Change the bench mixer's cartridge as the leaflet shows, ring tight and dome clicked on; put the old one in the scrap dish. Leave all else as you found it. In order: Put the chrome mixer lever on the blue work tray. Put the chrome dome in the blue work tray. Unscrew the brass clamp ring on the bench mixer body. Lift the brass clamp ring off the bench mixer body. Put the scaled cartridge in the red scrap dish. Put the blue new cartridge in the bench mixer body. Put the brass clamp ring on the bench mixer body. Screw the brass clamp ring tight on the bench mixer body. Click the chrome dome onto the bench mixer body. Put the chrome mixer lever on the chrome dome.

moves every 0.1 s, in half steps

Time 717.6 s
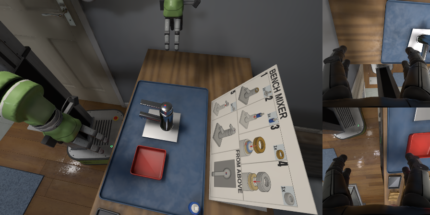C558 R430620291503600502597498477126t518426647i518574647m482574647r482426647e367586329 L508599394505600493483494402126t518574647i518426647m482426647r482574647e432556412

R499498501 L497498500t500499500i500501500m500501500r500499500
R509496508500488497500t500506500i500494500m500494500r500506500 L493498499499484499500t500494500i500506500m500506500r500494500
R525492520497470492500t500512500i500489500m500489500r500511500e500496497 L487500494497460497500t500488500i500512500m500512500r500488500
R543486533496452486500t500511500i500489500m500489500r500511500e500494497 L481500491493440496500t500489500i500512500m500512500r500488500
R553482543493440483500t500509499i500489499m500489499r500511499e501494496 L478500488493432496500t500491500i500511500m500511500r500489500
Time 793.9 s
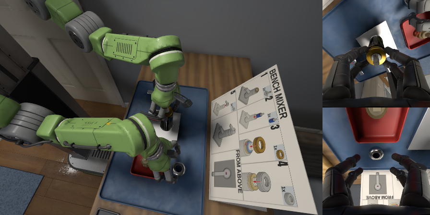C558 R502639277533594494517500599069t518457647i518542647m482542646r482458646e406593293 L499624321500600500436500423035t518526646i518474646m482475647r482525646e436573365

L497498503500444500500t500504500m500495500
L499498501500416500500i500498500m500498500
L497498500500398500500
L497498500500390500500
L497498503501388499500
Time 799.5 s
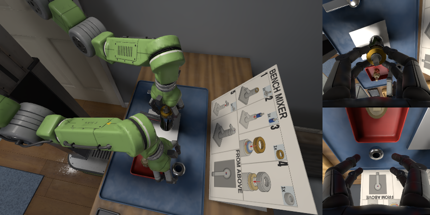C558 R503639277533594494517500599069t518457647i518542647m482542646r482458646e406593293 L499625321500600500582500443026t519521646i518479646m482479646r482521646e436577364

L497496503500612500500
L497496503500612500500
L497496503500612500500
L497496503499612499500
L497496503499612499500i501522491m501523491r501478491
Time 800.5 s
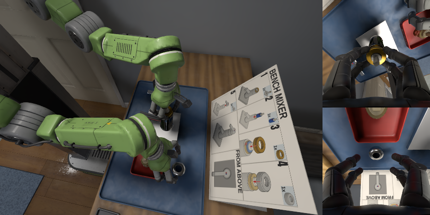C558 R503639277533594494517500599069t518457647i518542647m482542646r482458646e406593293 L499625321500600500433500426027t519521646i518479646m482479646r482521646e436573365

hold
Lt499488496i501517494m501517494r501483494
Lt500496499i500506499m500506499r500494499
Lt500501500i500499500m500499500r500501500
Lt500501500i500499500r500501500
L497498503500496500500t500502500i500499500m500499500r500502500
L499498501500488500500t500502500i500499500m500499500r500502500
L499498501500466500500t500505500i500496500m500495500r500506500
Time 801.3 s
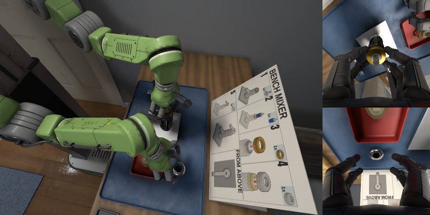C558 R502639277533594494517500599069t518457647i518542647m482542646r482458646e406593293 L499624321500600500435500424033t519524646i518475647m482476647r482524646e436573365

L497498503500442500500t499506500i500495500m500494500r500507500
L497500503500416500500t499504500i500494499
L499498501500398500500i500497500r500502500
L499498501500390500500i500499500
L499498501500388500500
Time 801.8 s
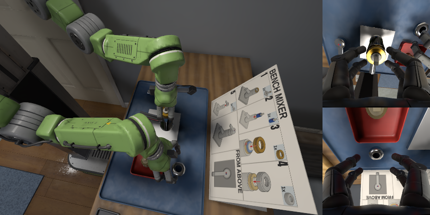C558 R502639277533594494517500599069t518457647i518542647m482542646r482458646e406593293 L499624321500600500504500400044t519529646i518470646m482470647r482530646e436574365

L497500503500388500500i500501500
L499498501500388500500
L499498501500388500500
L497498503500388500500
L496498502500388500500
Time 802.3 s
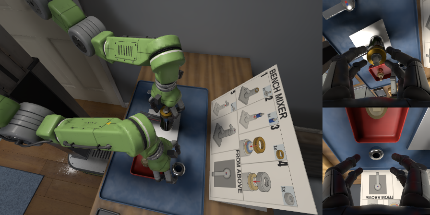C558 R502639277533594494517500599069t518457647i518542647m482542646r482458646e406593293 L499624321500600500586500449043t518529646i518470646m482470647r482530646e436577365

L499498501500388500500
L499498501500388500500
L497498503500388500500
L497498500500388500500
L497500500500388500500
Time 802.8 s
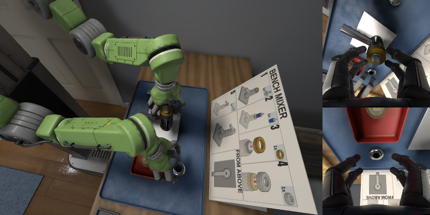C558 R502639277533594494517500599069t518457647i518542647m482542646r482458646e406593293 L498624321500600500589500545043t518529646i518470646m482470647r482530646e436579364

L499498501500388500500
L497498503500388500500
L497498503500388500500
L497500503500388500500
L499498501500388500500
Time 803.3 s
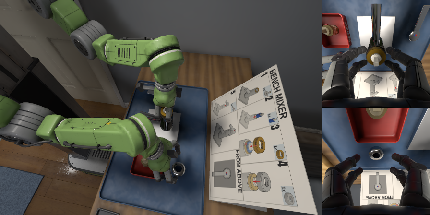C558 R502639277533594494517500599069t518457647i518542647m482542646r482458646e406593293 L498624321500600500511500599043t518529646i518470646m482470647r482530646e437580364

L499498501500388500500
L499498501500388500500
L499498501500388500500
L497498503499388499500
L497498503499396499500
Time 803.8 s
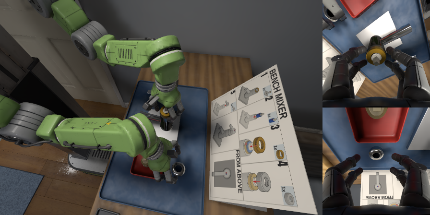C558 R502639277533594494517500599069t518457647i518542647m482542646r482458646e406593293 L499624321500600500422500563043t518529646i518470646m482470647r482530646e437580364

L497498503500432500500
hold
hold
hold
Lt500496500i500505500m500505500r500495500
L497500500497502500500
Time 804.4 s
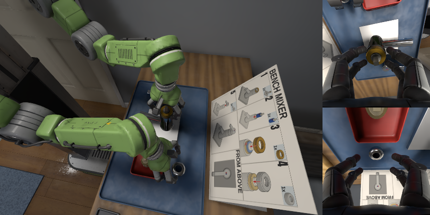C558 R502639277533594494517500599069t518457647i518542647m482542646r482458646e406593293 L499624321500600501407500537041t518529646i518471646m482471647r482529646e437580364

Lt500496500m500505500
Lt500496500i500505500m500505500r500495500
Lt500496500i500504500m500505500r500496500
Lt500496500i500504500m500501499r500495500
L497498503500506500500t500500501i500501500m500502499r500499500
